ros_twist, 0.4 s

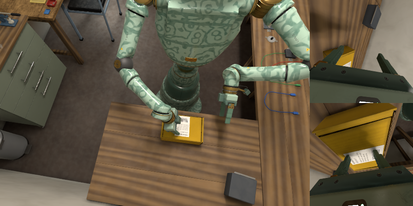R 463 -24 942, 4 44 -90, -100 1 -4, 68. L 417 188 1039, 81 -1 -58, 58 -2 81, 100. Base. Camera 719 -90 1893, -36 -7 -93, -13 99 -3

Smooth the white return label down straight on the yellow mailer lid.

right_twist: {linear: {x: -0.018, y: -0.071, z: 0.121}, angular: {x: 0.00, y: 0.00, z: 0.00}}
right_gripper: {position: 0.100}
left_twist: {linear: {x: 0.000, y: 0.000, z: 0.000}, angular: {x: 0.00, y: 0.00, z: 0.00}}
left_gripper: {position: 0.100}
cmd_vel: {linear: {x: 0.000, y: 0.000}, angular: {z: 0.000}}
